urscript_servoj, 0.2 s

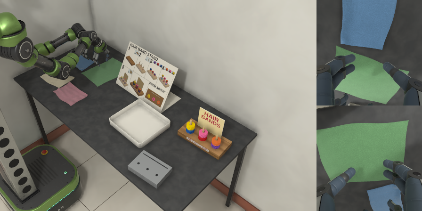R joints -22 33 66 -18 -64 -151, 690 -7 876, -2 0 -100, -100 7 2, 56, tips 0 -37 146, 12 36 147, -12 36 147. L joints -12 28 75 -16 -67 -154, 685 118 876, -2 -1 -100, 98 20 -2, 56, tips 0 37 145, 12 -36 146, -12 -36 147. Torso joints 635. Base. Camera -388 -1565 2214, 52 50 -69, 69 -73 0
servoj([-0.3848, 0.5828, 1.1487, -0.3138, -1.1172, -2.6406]) # right
rq_move(142) # right
set_thumb([0.000, -0.037, 0.146]) # right
set_index([0.012, 0.036, 0.147]) # right
set_middle([-0.012, 0.036, 0.147]) # right
servoj([-0.2137, 0.4814, 1.3165, -0.2789, -1.1737, -2.6960]) # left
rq_move(142) # left
set_thumb([0.000, 0.037, 0.145]) # left
set_index([0.012, -0.036, 0.146]) # left
set_middle([-0.012, -0.036, 0.147]) # left
set_torso([0.635])
set_base([0.000, 0.000, 0.0000])

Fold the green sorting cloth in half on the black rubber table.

servoj([-0.3404, 0.5651, 1.1014, -0.2919, -1.0449, -2.6663]) # right
rq_move(141) # right
servoj([-0.2432, 0.5151, 1.1884, -0.2321, -1.0614, -2.7652]) # left
set_middle([-0.012, -0.037, 0.147]) # left
set_base([0.000, 0.000, 0.0003])
